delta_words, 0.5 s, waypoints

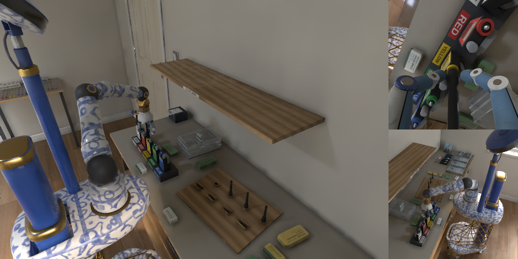R -290 743 1210, 1 100 0, 83 -1 56, 28, tips 0 -22 146, 19 11 146, -19 11 146. Base. Camera 915, -1 51 86, 100 2 0

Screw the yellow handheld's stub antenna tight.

R left 1 up 1 ccw 69 close 1t500500500i500500500m500500500 B500500500
